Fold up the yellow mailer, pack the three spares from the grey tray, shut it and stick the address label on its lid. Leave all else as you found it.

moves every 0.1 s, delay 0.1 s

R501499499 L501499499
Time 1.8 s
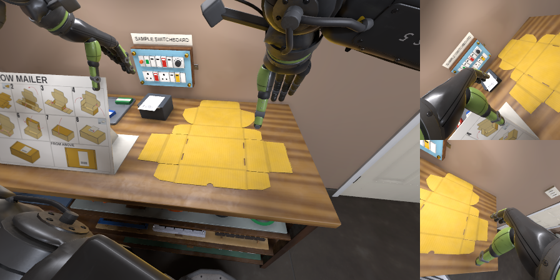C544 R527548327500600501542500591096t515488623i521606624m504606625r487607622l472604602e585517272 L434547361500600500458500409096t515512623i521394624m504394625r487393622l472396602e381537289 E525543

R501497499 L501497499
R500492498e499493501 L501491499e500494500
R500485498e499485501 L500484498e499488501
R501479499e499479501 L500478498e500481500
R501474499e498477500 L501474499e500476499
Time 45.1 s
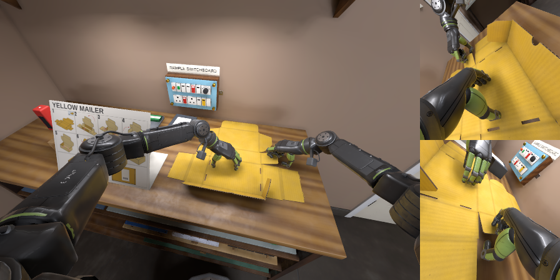C544 R573646367491599506420489558024t516520606i516575608m506544574r490540566l479539559e601578282 L513644358501600501400501505080t512499624i521404626m504405624r488403622l472403606e430579319 E512543

R488500502
R484498503e495496506
R486489503
R488479502
R487475502
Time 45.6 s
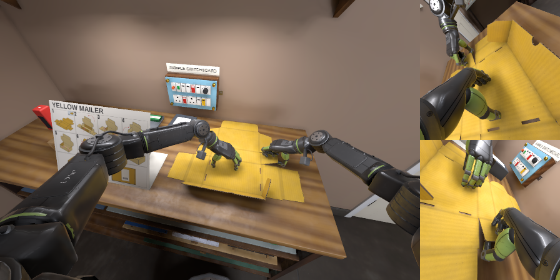C544 R567644368491599506420489558025t516519606i516575608m506544574r490540566l479539559e600577283 L513644358501600501400501505080t512500624i521404626m504406624r488403622l472403606e430579319 E512543

R482473503
R475477504
R469484505
R466493506e486494512
R466500506e483497513
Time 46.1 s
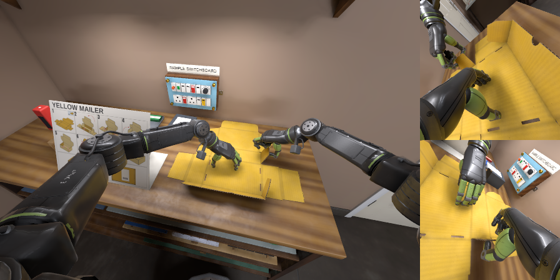C544 R555633371491599506420489559025t516519606i516575608m506544574r490540566l479539559e599571285 L513644358501600501400501505080t512500624i521404626m504406624r488403622l472403606e430579319 E512543

R469508506e481504512
R473514505e481508510
R479518503
R485519502
R490518501500500500500
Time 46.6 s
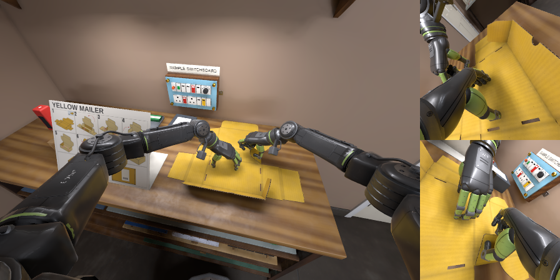C544 R541639373492599506420490559024t516520606i516575608m506544574r490540566l479539559e590572291 L513644358501600501400501505080t512499624i521404626m504406624r488403622l472403606e431579319 E512543

R494516500
R497510500
R499501500
R502482499
R505466499
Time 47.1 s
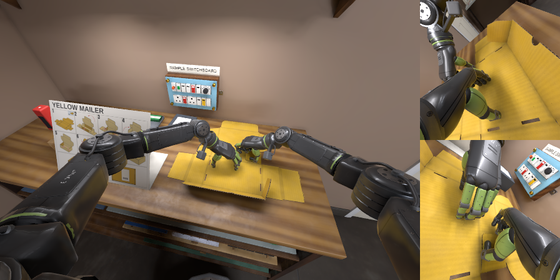C544 R538645374492599506420490559024t517520606i516575608m506544574r490540566l479539559e586577292 L513644358501600501400501505080t512499624i521404626m504405624r488403622l472403606e430579319 E512543

R508463498
R510469497e513480497
R511471497
R513472496
R523480485500497500500
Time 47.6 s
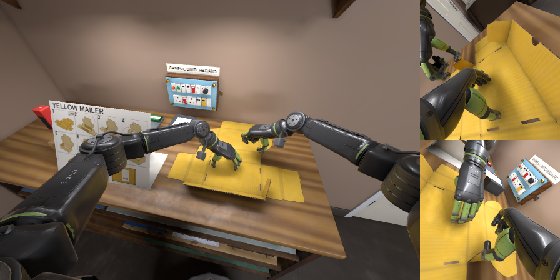C544 R543629373492599506420490559024t517520606i516575608m506544574r490540566l479539559e594566290 L513644358501600501400501505080t512499624i521404626m504405624r488403622l472403606e430579319 E512543

R535489474500495500500
R540492470500494500500e532498473
R540493469499494500500e529497472
R540494470499494500500e526496472
R540496470500494500500
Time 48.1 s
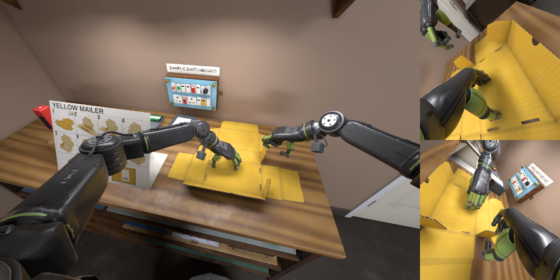C544 R564621359491599505415490551024t517520606i516575608m506544574r490540566l479539559e610563278 L513644358501600501400501505080t512500624i521404626m504406624r488403622l472403606e430579319 E512543

R540499469500494500500
R540503469499494500500
R538510470499494500500
R534518474499494500500e509505482
R521531482499494500500
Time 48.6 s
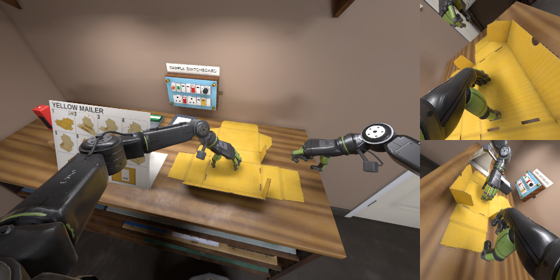C544 R586624342490599505409489541024t517520606i516575608m506544574r490540566l479539559e621564262 L513644359501600501400501505080t512500624i521404626m504406624r488403622l472403606e430579319 E512543

R507541490500494499500
R497539497500495499500
R493528501500497500500
R494514502500498500500
R497504500
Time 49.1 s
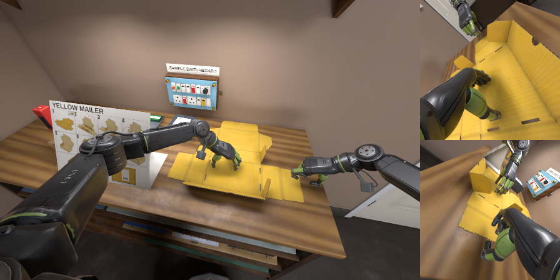C544 R588642339489599503406489533024t517520606i516575608m506544574r490540566l479539559e619572262 L513644358501600501400501505080t512500624i521404626m504406624r488403622l472403606e430579319 E512543

hold
hold
R496511501500501500500
R493521501 L494514496
R491516501e495505505
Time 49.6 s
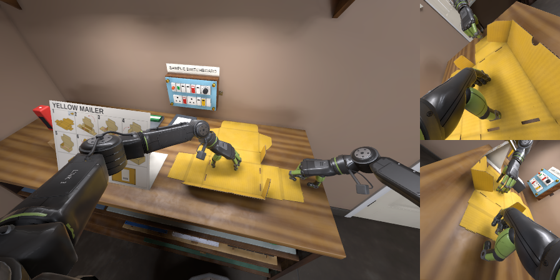C544 R587646339490599503406489533024t517520606i516575608m506544574r490540566l479539559e618574263 L513644359501600501400501505080t512500624i521404626m504406624r488403622l472403606e430579319 E512543

R491504501
R490501501
R490501501
R493500501
hold
